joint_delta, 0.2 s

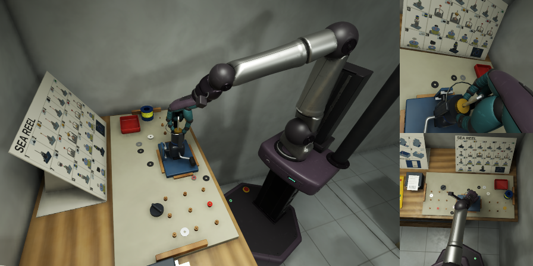R joints 21 6 -4 101 -23 40 45, 491 -230 1027, 6 4 -100, 58 -82 1, 14, tips 13 27 124, 15 69 126, 7 44 66, -9 40 59, -22 40 53. Torso joints 576. Base. Camera 809 232 1484, -52 -57 -64, -79 61 9

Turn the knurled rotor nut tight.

R657497588503776444033501t501498500i500500500m500500505r499500504l500500502 B500500500
